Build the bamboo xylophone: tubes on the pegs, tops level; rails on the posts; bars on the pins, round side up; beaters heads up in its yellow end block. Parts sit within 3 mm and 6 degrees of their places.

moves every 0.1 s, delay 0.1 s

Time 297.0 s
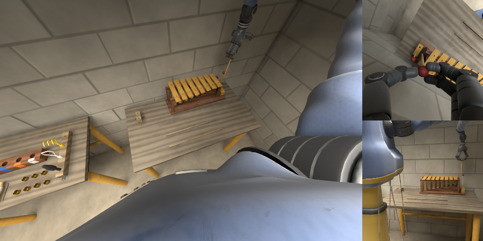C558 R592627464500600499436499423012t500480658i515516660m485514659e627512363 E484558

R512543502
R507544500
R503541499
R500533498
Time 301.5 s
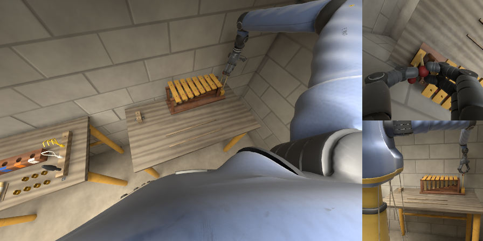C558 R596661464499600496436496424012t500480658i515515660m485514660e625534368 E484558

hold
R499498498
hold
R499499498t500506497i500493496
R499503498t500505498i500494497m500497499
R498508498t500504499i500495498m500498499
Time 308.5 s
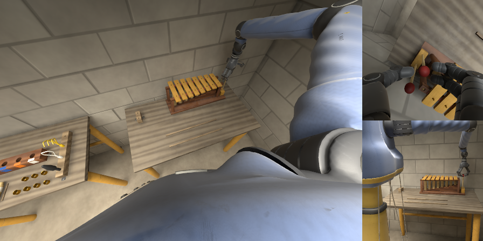C558 R596670464500600500436500423034t500471659i515528660m485528660e627538368 E484558

Rt500505500i500495500m500495500
R499498498t500503500i500495500m500495500
Rt500502500i500495500m500495500
Rt500502500i500495500m500495500
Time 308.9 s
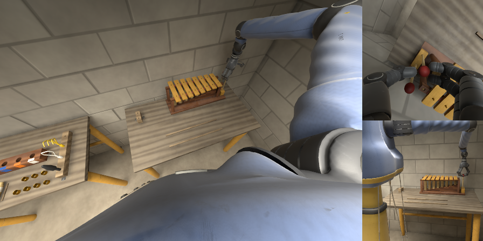C558 R596670464500600500436500423022t500476659i515521660m485521660e627538368 E484558

Rt500503500i500495500m500495500
Rt500504500i500495500m500495500
Rt500504500i500495500m500495500
Rt500499500i500498500m500494500
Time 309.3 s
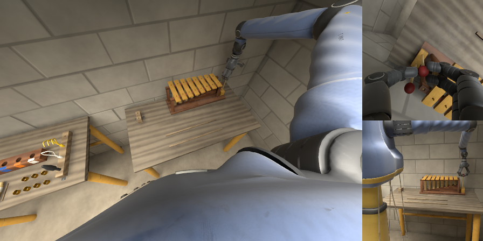C558 R596670464500600500436500423014t500479659i515516661m485516661e627538368 E484558

Rt500501499i500498499m500499499
Rt500505496i500496497m500497497
Rt500508496i500495497m500497497
Rt500506497i500496498m500498498
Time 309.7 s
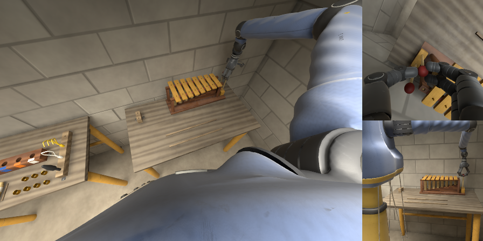C558 R596670464500600500436500423012t500480658i515515660m485514659e627538368 E484558

Rt500506498i500495498m500497499
hold
Rm500496499
Rt500506497i500494497
hold
R500497499t500505498i500495498m500497499
R500495500499500500500t500504498
R500495500499500501500i500496498m500498499
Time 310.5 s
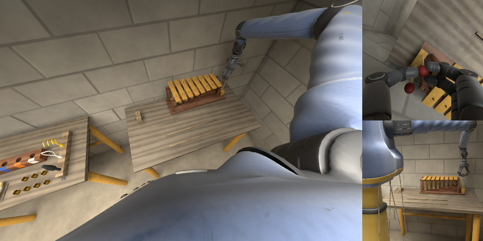C558 R596670464500600500436500423012t500480659i515516660m485514660e626538368 E484558

R500497501499500501500t500503498
R501500500499500501500
R500501499
R500501498
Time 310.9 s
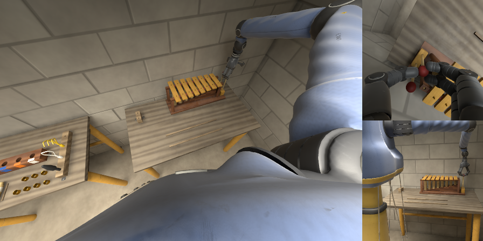C558 R597670465498600498436497423012t500480659i515516660m485514660e625538369 E484558

hold
R500499499t500503499m500499500
R500499499
hold
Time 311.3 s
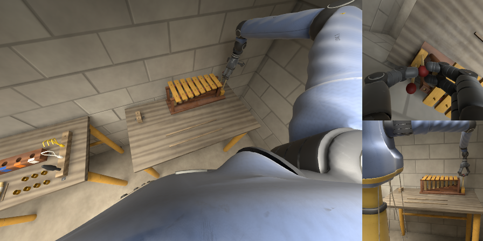C558 R597670465498600498436497423013t500479658i515516660m485514660e625539369 E484558

Rt500502499i500498499
Rt500500499i500499500m500499500
Rt500498500i500502500m500502500
Rt500497500i500503500m500503500
Rt500496500i500505500m500505500
Rt500492500i500510500m500511500
Rt500489500i500514500m500515500
Rt500492500
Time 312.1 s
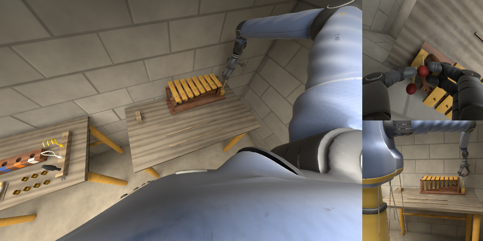C558 R597671465498600498436497423026t500473658i515523660m485522660e625539369 E484558

hold
Ri500502500
hold
hold
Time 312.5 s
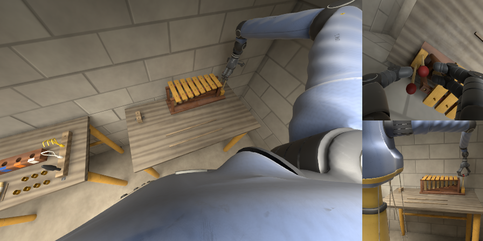C558 R597670465498600498436497423042t500467658i515532660m485531660e625539369 E484558

hold
R499490498t500496502i500506504m500506504
R499481498t500493510i500514516m500514517
R499472498t500488516
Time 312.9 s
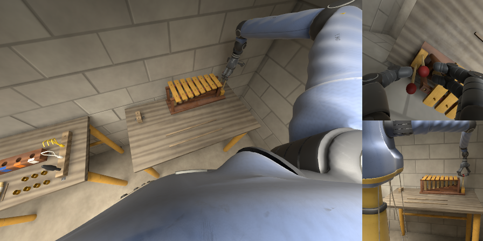C558 R597668465498600498436497423047t500465660i515534663m485534662e626537368 E484558

R500467497
R504463494t500494507e503485497
R509465489i500500501e507485494
R514472487t500499500e510489492
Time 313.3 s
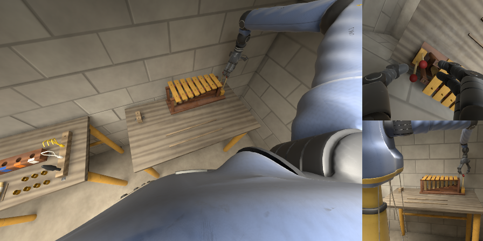C558 R598655464498600499436498423070t500454676i515546676m485546677e631530364 E484558

R515482485e510494492
R511490489e506497495
R507494492e502502499
R502495496
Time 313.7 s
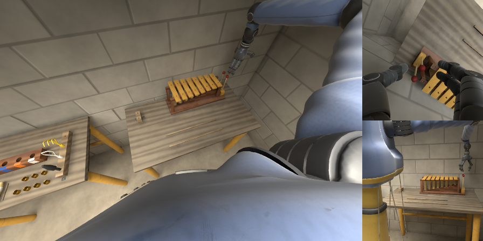C558 R604649459498600499436498423070t500453675i515546676m485546677e636527360 E484558

R500497497
R499498498
hold
hold
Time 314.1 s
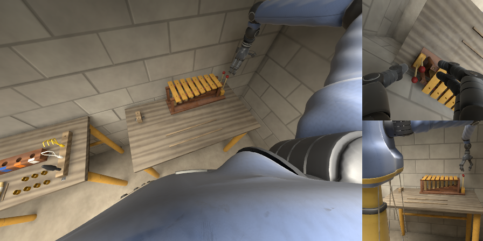C558 R604648459498600498436497423070t500453675i515546676m485546677e636527360 E484558

hold
hold
hold
hold
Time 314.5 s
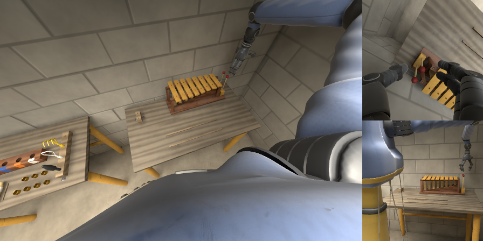C558 R604648459498600498436497423070t500453675i515546676m485546677e636527360 E484558

hold
hold
hold
hold
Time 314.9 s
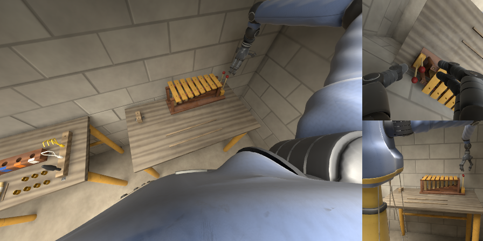C558 R604648459498600498436497423070t500453675i515546676m485546677e636527360 E484558

done
